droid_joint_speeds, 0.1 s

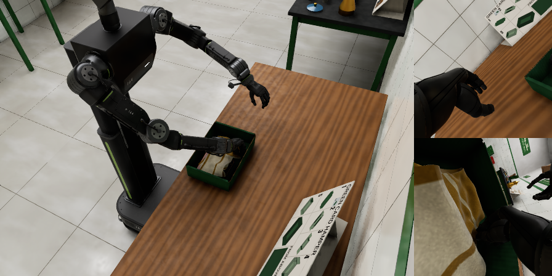R joints 42 -4 -76 36 95 -26 -96, 506 113 818, 35 12 -93, -11 99 8, 0, tips 13 36 105, 19 45 106, 3 38 106, -11 38 102, -23 39 92. L joints 5 49 -22 101 32 -39 21, 520 311 962, 20 -4 -98, -96 16 -21, 34, tips 12 -16 105, 18 -63 106, 3 -62 106, -11 -63 102, -23 -65 91. Torso joints 902. Base. Camera 917 -799 2075, -35 56 -75, 88 47 -7

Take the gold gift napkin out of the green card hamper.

[0.00, 0.00, 0.00, 0.01, 0.00, 0.00, 0.01, 1.00, 0.000, 0.000, 0.000, 0.000, 0.000, 0.000, 0.000, 0.000, 0.000, 0.000, 0.000, 0.000, 0.000, 0.000, 0.000, 0.00, 0.00, 0.00, 0.00, 0.00, 0.00, 0.00, 0.58, 0.000, 0.000, 0.000, 0.000, 0.000, 0.000, 0.000, 0.000, 0.000, 0.000, 0.000, 0.000, 0.000, 0.000, 0.000, 0.000, 0.000, 0.000, 0.00]
